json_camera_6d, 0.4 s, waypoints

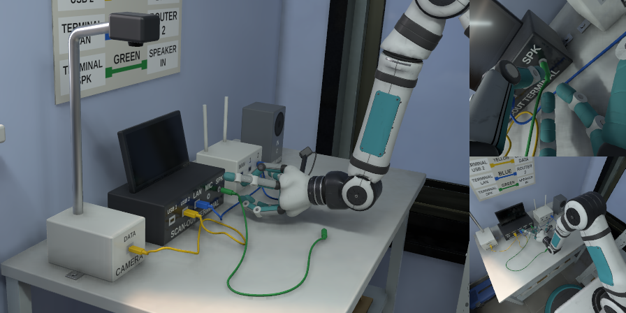R 26 76 1329, -89 4 45, 4 100 -1, 21, tips 0 -19 147, 111 -36 131, 11 15 147, -11 15 147, -113 -37 129. Camera 1376, 5 -95 -30
{"arm": {"position": [0.026, 0.076, 1.329], "rotation": [0.450, -0.010, 0.893, 0.040, 0.999, -0.009], "gripper": 0.021, "thumb": [0.000, -0.019, 0.147], "index": [0.111, -0.036, 0.131], "middle": [0.011, 0.015, 0.147], "ring": [-0.011, 0.015, 0.147], "little": [-0.113, -0.037, 0.129]}}

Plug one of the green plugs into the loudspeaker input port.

{"arm": {"position": [0.002, 0.079, 1.338], "rotation": [0.451, -0.008, 0.892, 0.039, 0.999, -0.011], "gripper": 0.022, "thumb": [0.000, -0.018, 0.147], "index": [0.114, -0.037, 0.128], "middle": [0.011, 0.015, 0.147], "ring": [-0.011, 0.015, 0.146], "little": [-0.113, -0.036, 0.129]}}
